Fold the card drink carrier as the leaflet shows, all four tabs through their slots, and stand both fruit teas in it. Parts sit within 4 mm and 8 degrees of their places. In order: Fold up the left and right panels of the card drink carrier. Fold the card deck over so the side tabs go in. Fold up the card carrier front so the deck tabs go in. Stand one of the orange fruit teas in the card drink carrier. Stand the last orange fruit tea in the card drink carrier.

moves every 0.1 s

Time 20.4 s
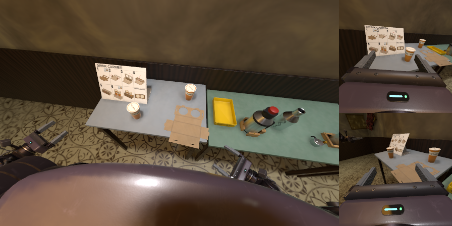C558 R566652289424507564565500576110e631572224 L356640321551507586586496449110e383581228

R501500499 L501499499
B504498494
B514495479
B525490464
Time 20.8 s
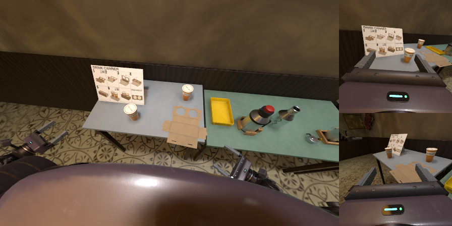C557 R566652290424507564565499576110e631572227 L356640322551506586586496449110e384581227

B529489459
R504502506 B523491468
B511496486
hold
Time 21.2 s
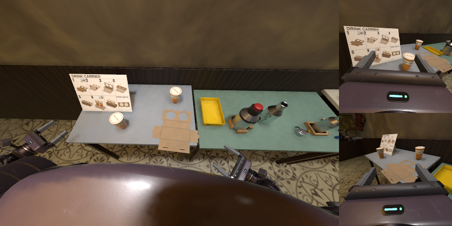C558 R565653288424508564565501576110e629571220 L355639320551508586586496449110e381581224

hold
hold
hold
hold
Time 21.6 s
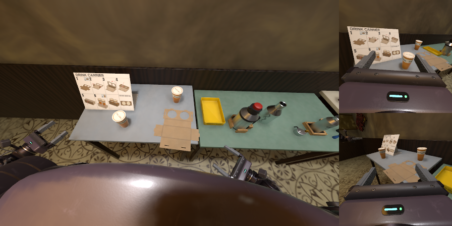C557 R566652290424507564565500576110e632572226 L356640321551507586586496449110e384581230

hold
hold
hold
hold
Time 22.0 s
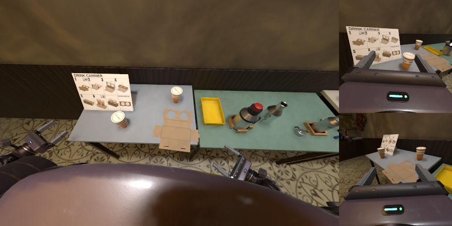C558 R566652289424507564565500576110e630571224 L356640321551507586586496449110e383581228

hold
R501504500e500504500 L501503500e500504501
R501511501e500511500 L501510501e500511501
R501518500e500518500 L501517500e500518500
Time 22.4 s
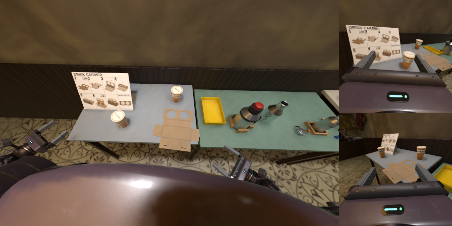C558 R566653290424507564565500576110e631572224 L356640321551507586586496449110e383581229

R501523499e499523500 L501522499e500522501
R500525499e499525500 L501525499e500523503
R500522499e499522500 L500522499e500521502
R501519499e500519500 L500518499e500519500
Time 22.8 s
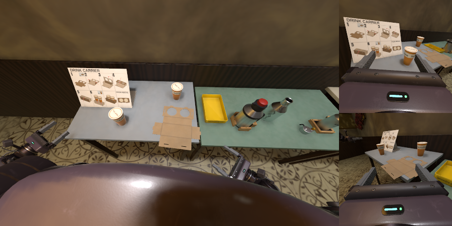C558 R566654290424507564565500576110e630572224 L356641321551507586586496449110e383581229

R501519499e500519500 L501518499e500519500
R501519499e500519500 L501518499e500519500
R501518499e500519500 L501518498e500519500
R501517499e501518500 L500517499e500519499
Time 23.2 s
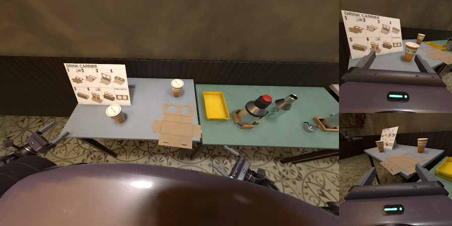C558 R566654289424507564565500576110e630572224 L356641321551507586586496449110e383581229

R500518499e501518500 L500517499e500519499
R500516499e501517500 L501515499e500518498
R501510499e502511500 L501509499e500513496
hold
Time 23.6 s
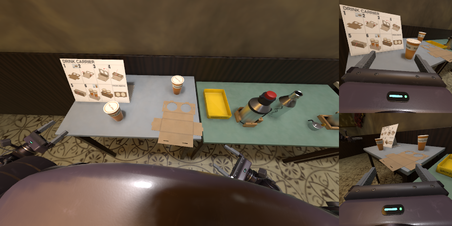C558 R566652290424507564565500576110e631571224 L356639321551507586586496449110e383581228

hold
hold
hold
hold
R498497506496503499460 L511495509497496500460
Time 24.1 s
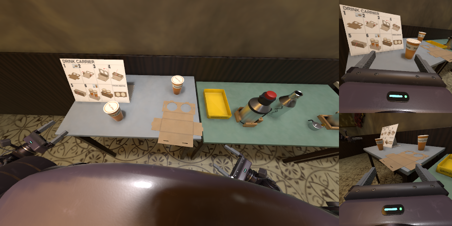C558 R566652290424507564565500576110e631571224 L356640321551507586586496449110e383581228

R496493513492506498460 L521490519494492500460
R496491516489508498460 L527486523492490501460
R496490518488509498465 L530484525491489501500
R496490520487510497500 L533484527491488501469e517508476
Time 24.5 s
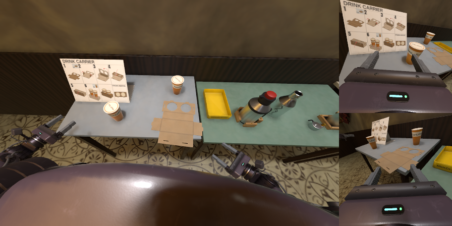C558 R563649297432520571573509568074e633564225 L367634332538518591593491463084e388581216

R495490521487511497500 L535484528490487501500e522520482
R494491521487511497500 L536485528489487501500e522524490
R494491521486511496500 L537486528489488501500e514518498
R494492521486511496500 L538487527490488501500
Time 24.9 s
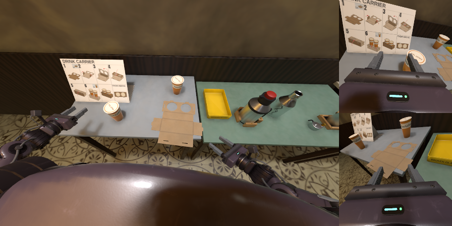C558 R560645307446539575584517551068e634557227 L383628345520533592598488483068e396589211

R494493521487510495500 L538489525490488501500
R494493521487511495500 L539490524490489500500
R494494520487511495500 L540491523490490500500
R494496520487511495500 L541493522490490501500
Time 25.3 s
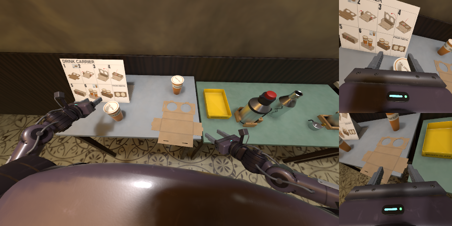C558 R558642315460555573592520535068e634559228 L398624355506545589599487500068e394593219

R495498521488512494500 L543495520490490501500
R495500522489512494500 L544497517490491500500
R495503522489512493500 L545500515491492500500e497510553
R495510523491513492500 L545504512491494500500e508518552
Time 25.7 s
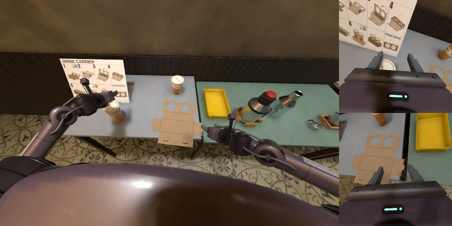C558 R555642326481572566598514512068e631574235 L420622365492559580598489518068e390596240

R495517524494514492500 L546507509492495500500e520523547
R495525520499512493500 L546510505493497501500
R496532515504510494500 L546513501495500500500
R499533508507507495500 L544518496496502500500
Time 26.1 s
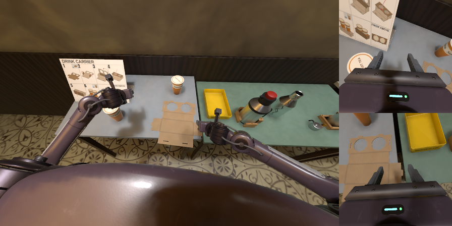C558 R552653336501575566600504493068e621591244 L440627368488567573597492524068e397604256

R501531503509505497500 L542523492497503500500
R503526500509503498500 L540527488498505500500
R503521499508501499500 L538531484499507501500
R502513499506501500500 L536534480501509501500
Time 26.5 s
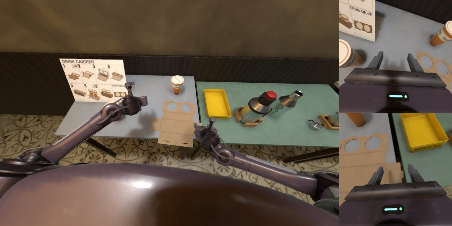C558 R552665337507566575599503489068e617595250 L459639364492570571598494517068e395599266

L532536477501510501500e493484519
L526536476502511501500e499492514
L524534475503511501500
L519530477503509501500
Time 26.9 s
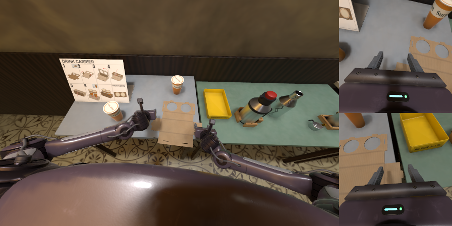C558 R553666337507564576599503488068e616596250 L470652356501568573600495503068e393594274

L516526480503508501500
L512523482503508501500
L510519484502507501500
L506512489501504500500
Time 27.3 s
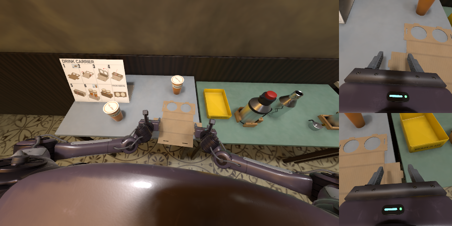C558 R553666337507564576599503488068e616596250 L477665347510565576599498490068e396596275

L503504495
L501500498
R500500499
hold
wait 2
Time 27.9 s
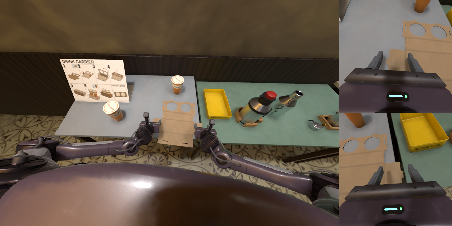C558 R553666337507564576599503488068e616596250 L477666346511564576599497488068e396597275

R499499498
hold
R500499498
hold
hold
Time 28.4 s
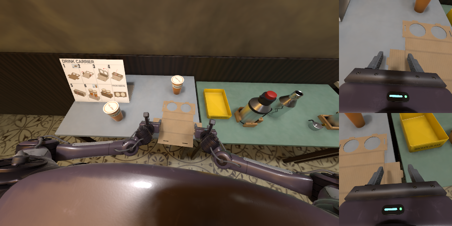C558 R553666337507564576599503488068e616596250 L477666346511564576599497489068e396597275

R499509501500499499500 L499509499
R498518503 L498518500
R498519502 L499519500
R498515500 L500515499
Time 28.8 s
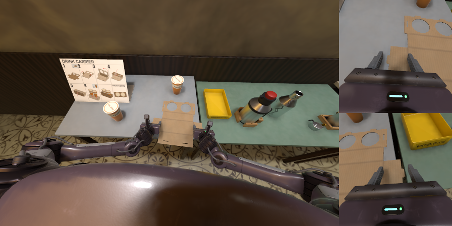C558 R552673338507564576599502489068e613599251 L477673346511564576599497489068e398599274

R499511498 L501511498
R500508498 L500508498500500501500
hold
hold
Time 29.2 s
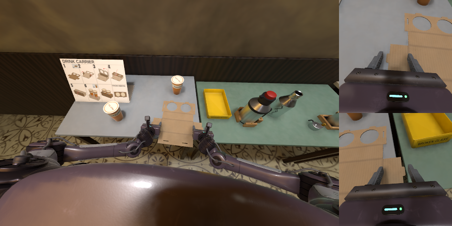C558 R552675338507564577599503489068e612600252 L477675347510564576599498489068e399600275

R501503499500500499500
hold
hold
R498502499 L503502498
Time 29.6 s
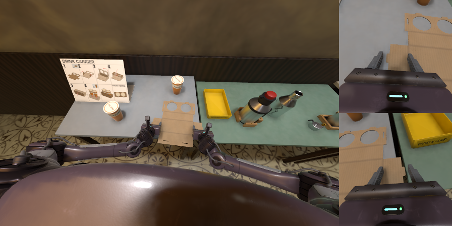C558 R552675339507563577599503489068e612600252 L477675347510564576599498489068e400600275

R494501500 L506501498
R493500500 L508501498
R492501499 L508501497
R492500499 L508500496
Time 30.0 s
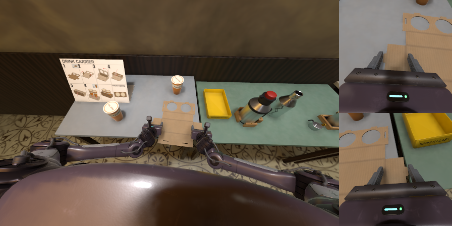C558 R550675339508564577599502488069e610601253 L479675347510564576599498489069e401601275

R497500499499499499500 L503500498500501501500
R496498499499499494500 L504498497501501505500
R496497499498499489500 L504496497501500510500
R495495499498499489500 L505495498501500512500
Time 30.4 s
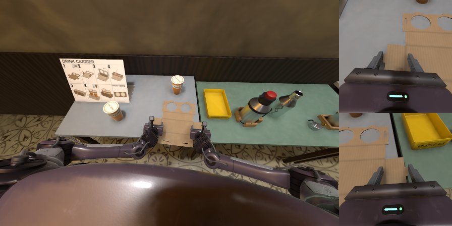C558 R550674339515564576599491488069e608602255 L480674346502564577599509490069e404603277

R495494499499499491500 L505494498501501510500
R494491499 L506491498500501504500
R494488499500499502500 L506489498500501497500
R499489498501499508500 L501489498499501492500
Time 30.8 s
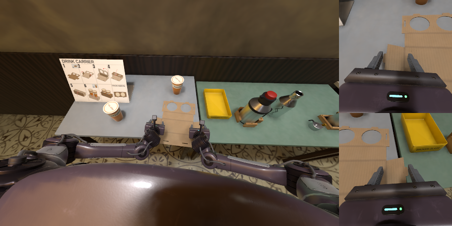C558 R549670338516564575599488489069e607602258 L480670346500564577599512489068e406603279

R505493498502499511500 L494492499499501489500
R511500499501500510500 L489499502499500489500
R513507500501500509500 L488507503499500491500
R508511500501500507500 L493512502499501494500
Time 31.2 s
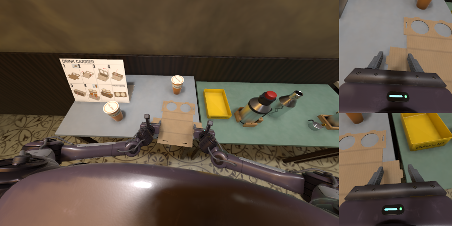C558 R553671339508564576599501489068e613599251 L477671347509564576599499489068e398599275

R501512500 L499513500499501496500
R494508500500500501500 L505508499
R491503500 L508502498
R491499500 L506499498
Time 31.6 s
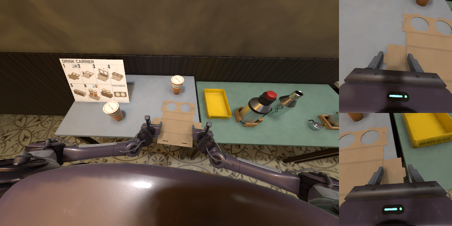C558 R551675339506564576599505489068e612600251 L478675347512564576599495488068e399600274

R493497500 L505499499
R494493500500499499500
R494487500500499499500
R493483500
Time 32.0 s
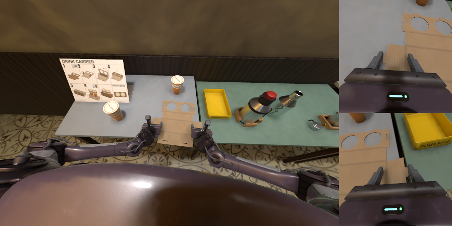C558 R549671339507564576599503489069e611600252 L479675347512564576599495489068e400601274

R491482500
R489483500
R487484500
R485486500
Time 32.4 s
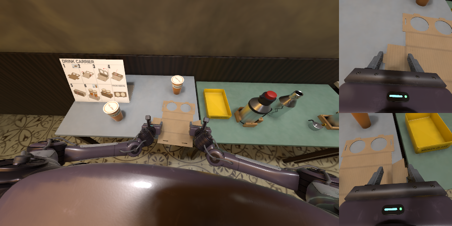C558 R545664340507564576599503489069e611600254 L479675347512564576599495489068e400601274

R484489501
R483494502
R482499503
R482507504501497501500
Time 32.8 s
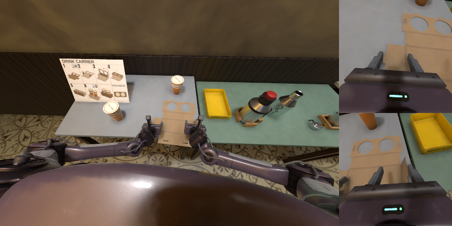C558 R537662341505564577599504490068e607602257 L479675347512564576599495488068e400601274

R482513504501494502500 L500499499
R482515502501492503500
R484514501501491504500
R487513499501492504500
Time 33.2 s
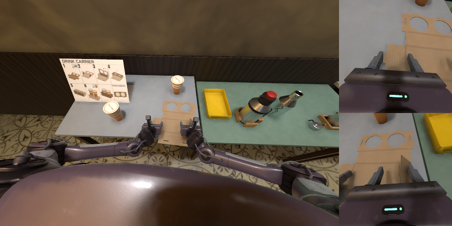C558 R530669343494563578600508502068e605605258 L479674347512564576599495488068e400601274

R491511498501493504500
R495510498501494504500
R498508498501495503500
R499505498 L502499499
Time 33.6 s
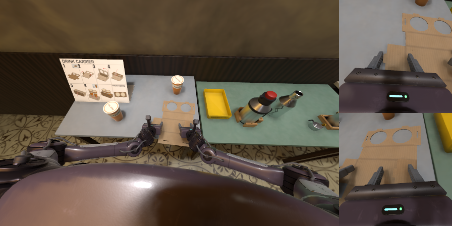C558 R528673342484561578599513510068e605604256 L479674347512564576599495488068e400601274

L503498499
L505493498500500501500
L506487498500500502500
L508484498
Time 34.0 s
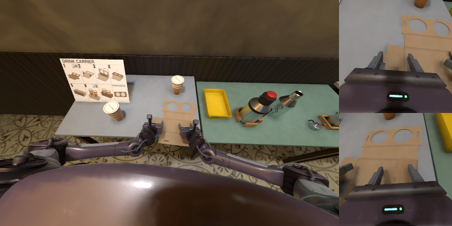C558 R528673342484561578599512510068e606604256 L481671347510564576599497489068e401601275

L509483498
L511483498
L513484498
L514486497
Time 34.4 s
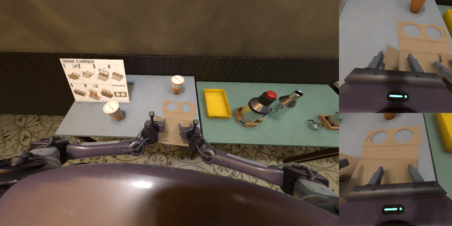C558 R528673342485561578599512510068e605604257 L485664347510564576599497489068e401601277

L516489497
L518494498
L518499499
L519507499501503499500
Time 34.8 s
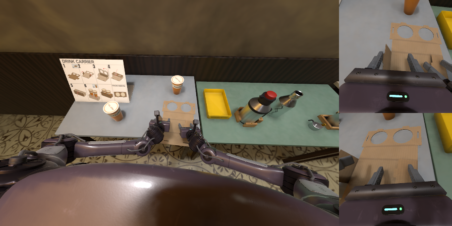C558 R527673342484561578599512510068e605604257 L492662346511564576599497488068e406603279

L519513499501506498500
L518515499500508496500
L516514498500509495500
L512513496500508495500
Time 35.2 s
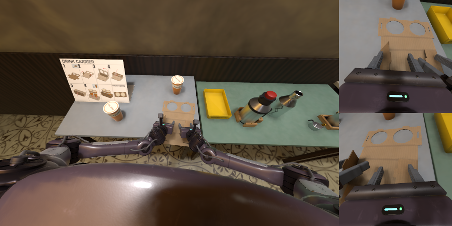C558 R527673342484561578599512510068e605604257 L500669346524563574597491476068e408605279

R501501499 L508512496500507496500
R504494500498504498500 L504510497500506497500
R509486500498508495500 L502508497500505497500
R517485496499510494500
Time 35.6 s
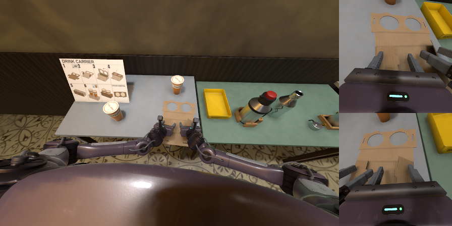C558 R530669342494563578600508502068e605604257 L502673345532561572594487469068e407605277

R524493489498510494500 L500501498
R526501484499509495500
R524506484500508495500
R515505490
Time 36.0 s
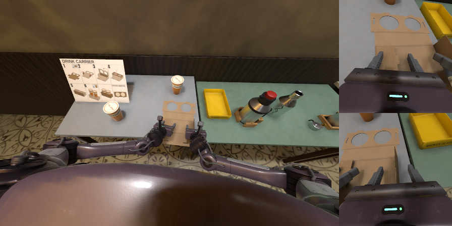C558 R541670336508564577599500490068e606604256 L502673345533561572594487468068e407605278

hold
hold
hold
hold
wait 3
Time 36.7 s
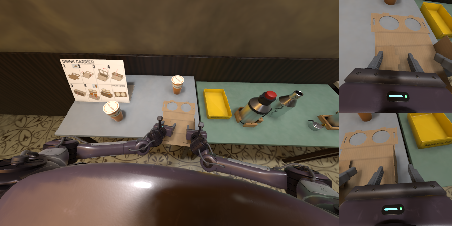C558 R542670336508564577599500489068e607604256 L502673345533561572594487468068e407605278

hold
R501503496500500500460
R502506493500500500460
R501505494500499500460
hold
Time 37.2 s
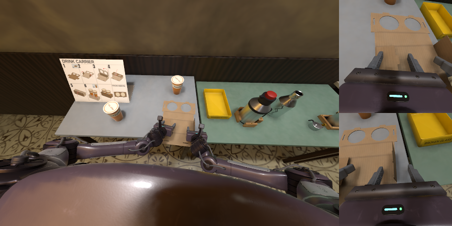C558 R542672335508564577600500490068e607604255 L502673345533561572594487468068e407605278

hold
R500499499500501500460
R500499499500501500460
R500500499500500500471
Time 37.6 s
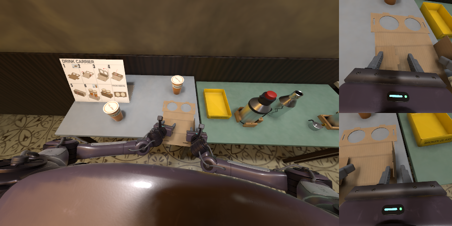C558 R542672334508564577599500490028e607604255 L502673345533561572594487468068e407605278

hold
hold
hold
L500499499
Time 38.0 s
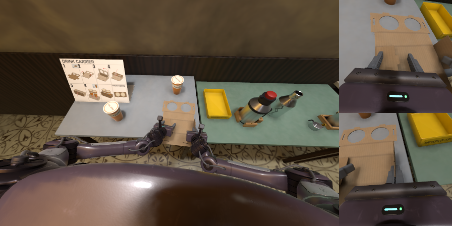C558 R542672334508564577599500490001e607604255 L502673345533561572594487468068e407605278

L498492501499496503500
L494485503500491506500
L485487500500489506500
R500499499 L475494496500489506500
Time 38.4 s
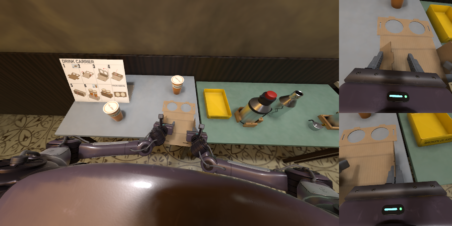C558 R542672334508564577599500490001e607604255 L498669345521563575597494479068e408605278

L471501492500491506500
L472506489501493505460
L483508489501496503460
L494508489500498501460
